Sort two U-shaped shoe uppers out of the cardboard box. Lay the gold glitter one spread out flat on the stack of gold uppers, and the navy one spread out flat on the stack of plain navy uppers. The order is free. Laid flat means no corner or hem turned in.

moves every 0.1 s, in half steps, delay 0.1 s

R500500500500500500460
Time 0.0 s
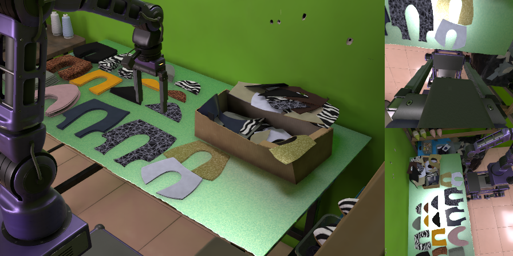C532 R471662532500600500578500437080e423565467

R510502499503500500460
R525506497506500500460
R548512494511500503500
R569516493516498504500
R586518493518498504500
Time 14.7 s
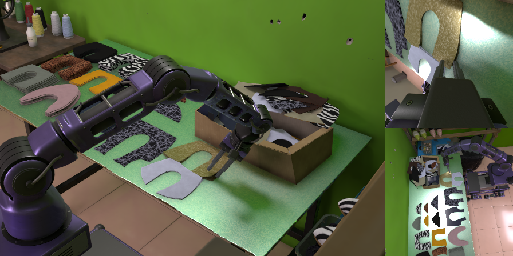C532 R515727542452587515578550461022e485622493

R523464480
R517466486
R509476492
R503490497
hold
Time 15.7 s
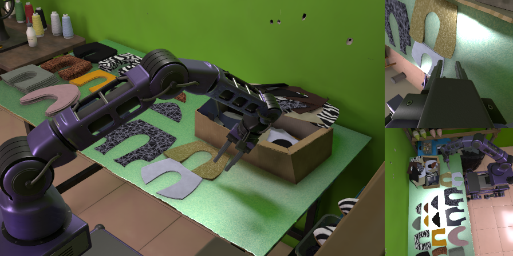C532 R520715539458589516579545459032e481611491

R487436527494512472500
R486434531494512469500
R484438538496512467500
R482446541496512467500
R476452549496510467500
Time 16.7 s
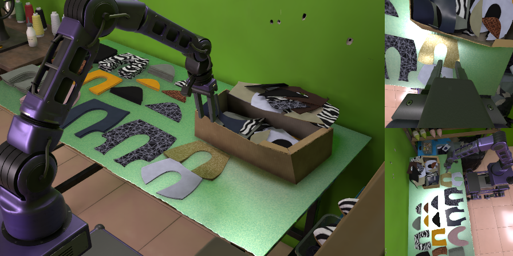C532 R509689562517598513581494442032e444583499

R464482575502502465500
R470486575502502465500
R479494578502502465500
R489502576503498466500e428546563
R498510572504496470500
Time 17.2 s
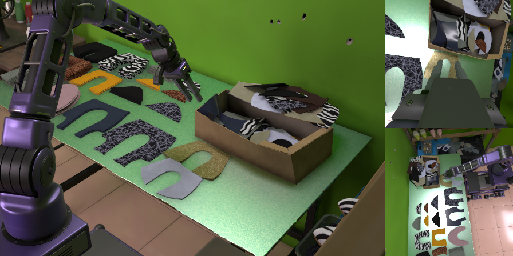C532 R500685584551585514572467440032e419590516

R508516565504496473500
R522522559507496476500
R525526557507496479500
R524524541507496484500
R518520530506496489500
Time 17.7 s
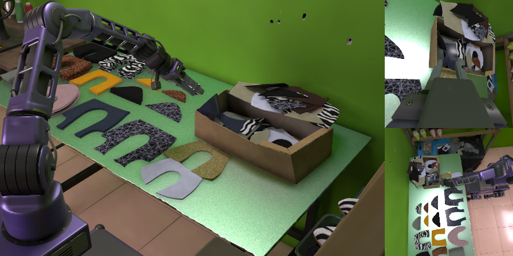C532 R504690600567572519566455440032e412603528

R513510516
hold
hold
hold
R507508501
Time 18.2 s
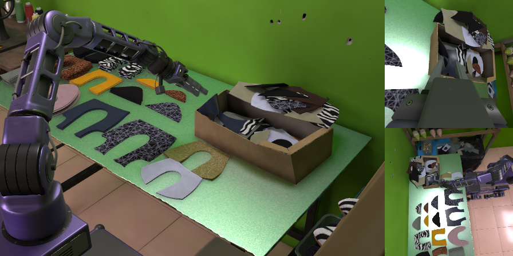C532 R506692604570568522565453440032e411608531

R514514503
R524522504
R527524504
R528528506
R525526506
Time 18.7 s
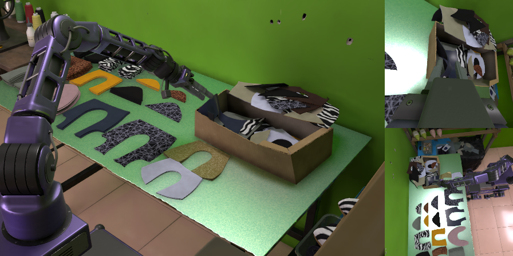C532 R512698606570568522565453440032e417613534

R523522506
R517516503
R510510501
hold
hold
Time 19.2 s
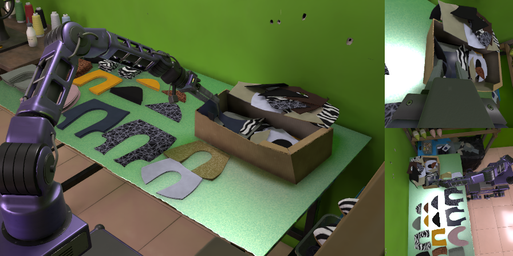C532 R516702606570568522565453440032e420617535

R500500500500498500468
hold
hold
hold
hold
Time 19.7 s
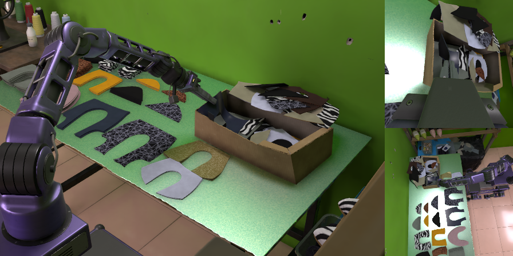C532 R516702606570568523565453440002e420617535

hold
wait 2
R496484496
R492464489
R486442480
R482430476
